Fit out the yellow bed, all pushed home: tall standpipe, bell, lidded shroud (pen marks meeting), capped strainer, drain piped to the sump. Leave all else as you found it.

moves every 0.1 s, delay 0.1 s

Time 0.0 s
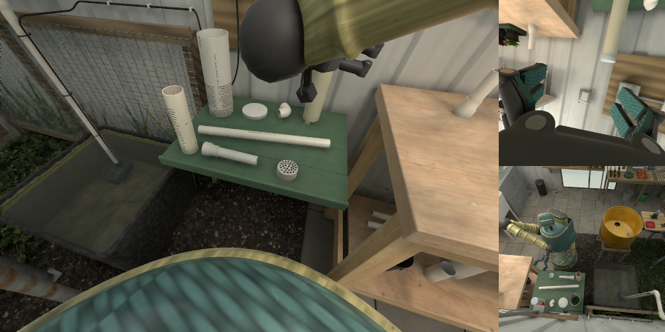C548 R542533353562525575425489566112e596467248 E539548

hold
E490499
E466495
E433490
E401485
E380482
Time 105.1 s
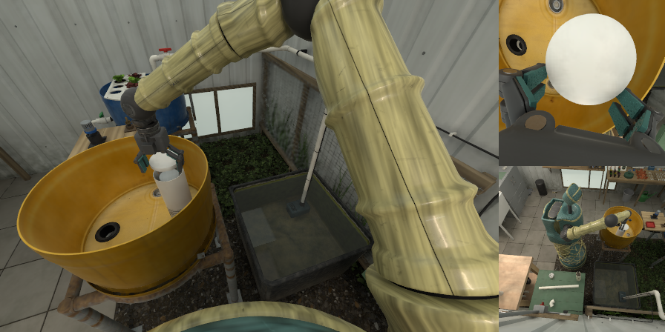C541 R424615375499600501600501506109e525501340 E491541

R499508497
R498515495501500498500
R497518494501500497500
R497516494
R499511496500500499500e492502499
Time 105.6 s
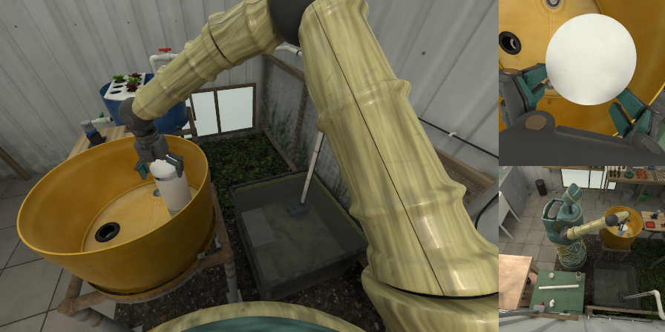C541 R423622373503600502600497506109e521503340 E491541

R501507499
R500504499
R500503499
R502501500
R503500500
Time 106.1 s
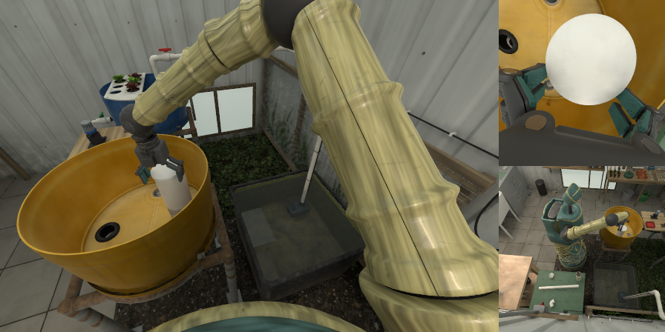C541 R423626373503600501600497506109e519504340 E491541

R502500500500500501500
R501500500500500502500
R500501500500500503500
R499502500
R499503500
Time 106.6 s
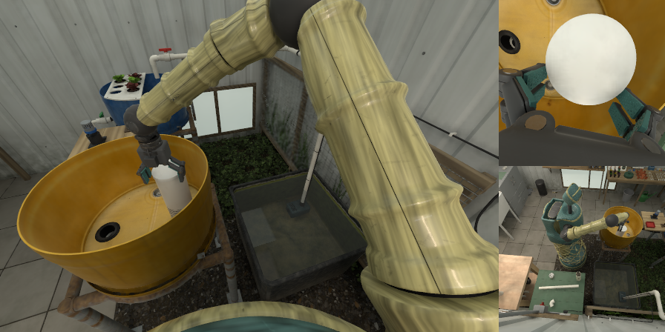C541 R424626373500600501600500506109e521504341 E491541

hold
hold
hold
R500499500500500501500
hold
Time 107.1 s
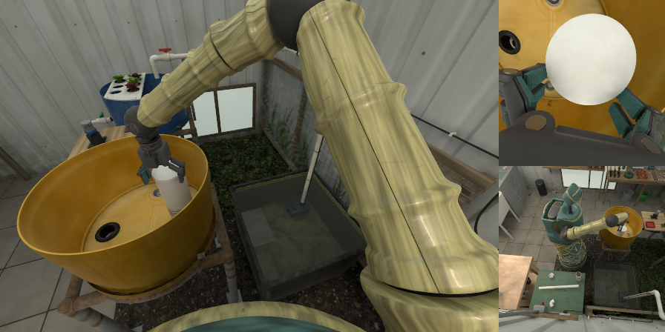C541 R423627373500600501600500506109e521505341 E491541

R500502500
R500507499
R500508499
R500504500
hold
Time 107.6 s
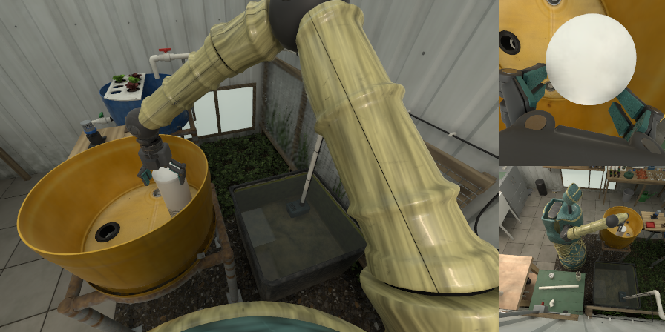C541 R423628373499600502600501506109e521506342 E491541

hold
R500503500499500500510
hold
R500499499
R500491497e500493495
R500484497
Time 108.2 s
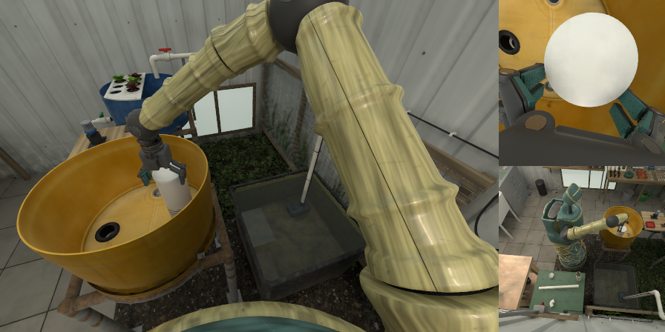C541 R423629372499600501600501506112e521506342 E491541

R500479498
R500479504
R500483513499500499500
R499489518499500499460
R499496518499500500460e499507505
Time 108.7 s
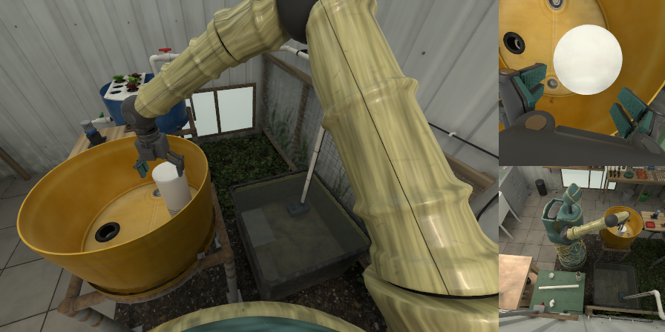C541 R423619374499600501600500506112e523503340 E491541

R499500516499500500460
R499501513500500500460
R499504508501500500466
R500508503
R500512500500500500500
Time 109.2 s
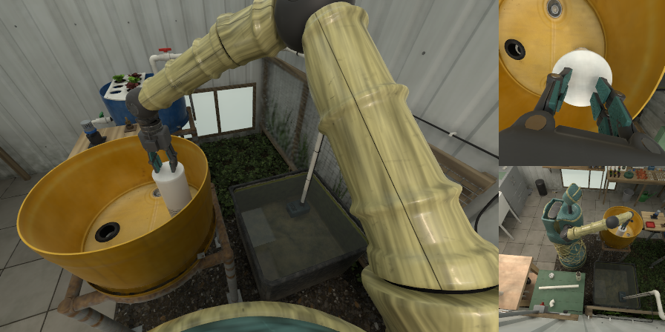C541 R423618382500600500600500506045e523506343 E491541

R500516500
R500517500
R500521500e493507503
R500524500
hold
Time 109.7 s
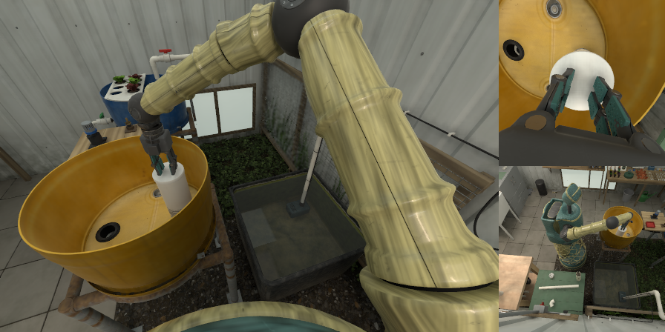C541 R422622383499600500600501506037e522508345 E491541

hold
R500526500
R500528500
hold
hold
R500521500499500499506
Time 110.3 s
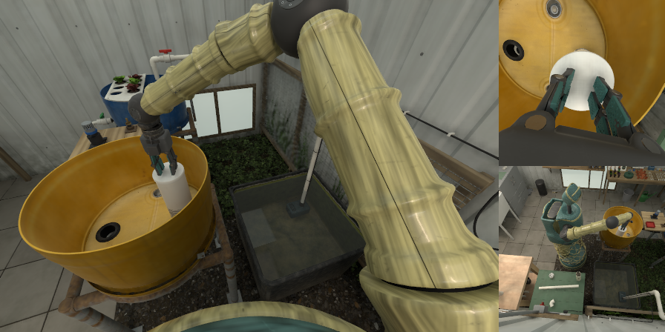C541 R422622383499600500600501506037e521509345 E491541

R500511500
R500495500
R500477500e505487493
R500470499
R500475498
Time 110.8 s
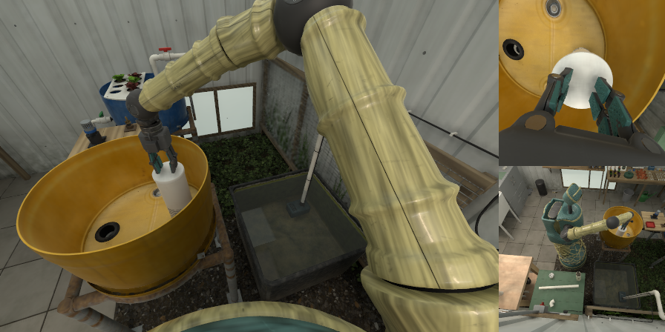C541 R423618382500600499600500506044e523506342 E491541

R500489500
hold
hold
hold
hold
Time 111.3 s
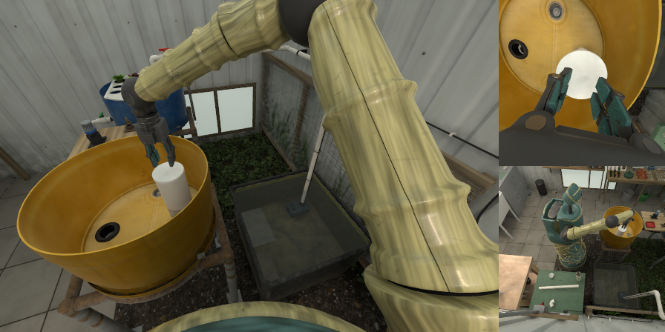C541 R423611382500600499600500506044e524504341 E491541

hold
R499501500
R499500499
hold
hold
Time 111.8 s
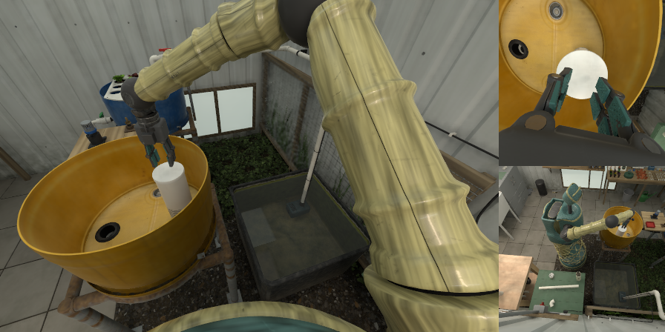C541 R423611382500600500600500506044e524504341 E491541

hold
B500500499
B500500494
B500500486
B500500477
B500500470
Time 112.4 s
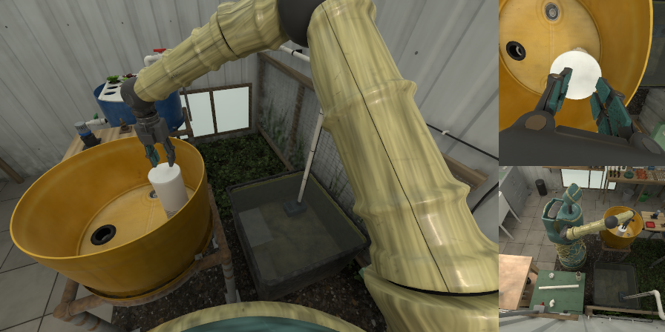C541 R423611382500600500600500506044e524504341 E491541

R501500500 B500500464
R501500500 B500500457
B500500450
R501500500 B500500444
R501500500 B500500439
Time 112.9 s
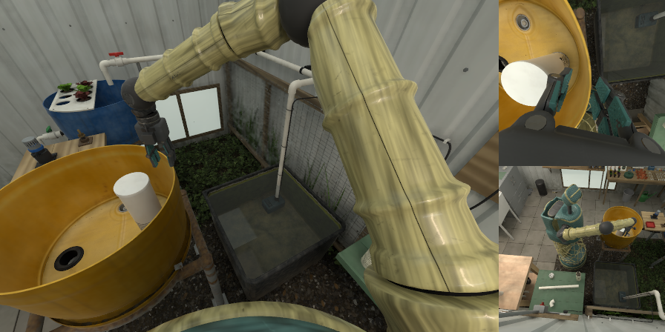C541 R423611382500600500600500506044e522504342 E491541

B500500435
B500500430
B500500426
R501499500 B500500423
B500500420
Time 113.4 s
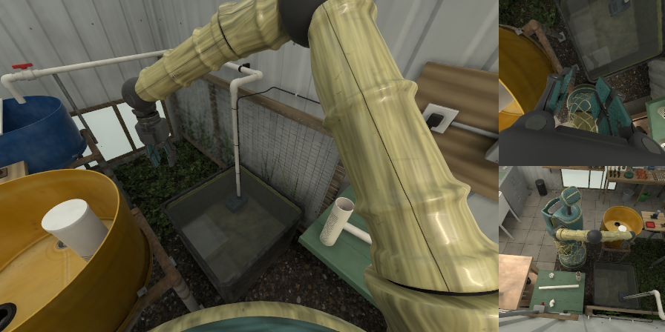C541 R423612382500600499600500506044e521504342 E491541

B500500418
R500500499 B500500417
B500500418
B500500417
B500500418
